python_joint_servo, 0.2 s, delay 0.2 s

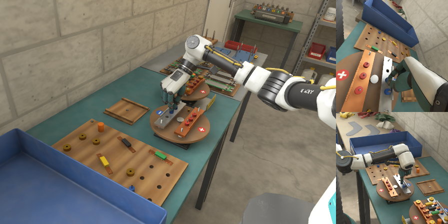R joints 21 60 74 92 -90 -71, 416 -525 94, 0 0 -100, 50 86 0, 0, tips 15 37 124, 17 52 126, 7 45 66, -10 42 59, -22 41 54. Torso joints 396. Base. Camera 252 235 598, 19 -81 -56, -95 -30 12
arm.servo_j([0.361, 1.056, 1.287, 1.602, -1.567, -1.233])
arm.gripper.move(0.000)
arm.move_thumb(0.015, 0.037, 0.124)
arm.move_index(0.017, 0.052, 0.126)
arm.move_middle(0.007, 0.045, 0.066)
arm.move_ring(-0.010, 0.042, 0.059)
arm.move_little(-0.022, 0.041, 0.054)
torso.move(0.396)
base.move(0.000, 0.000, 0.000)

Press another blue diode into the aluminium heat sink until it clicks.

arm.servo_j([0.363, 1.067, 1.296, 1.611, -1.571, -1.223])
arm.gripper.move(0.004)
arm.move_thumb(0.015, 0.032, 0.124)
arm.move_index(0.015, 0.059, 0.126)
arm.move_ring(-0.011, 0.041, 0.059)
arm.move_little(-0.021, 0.040, 0.055)
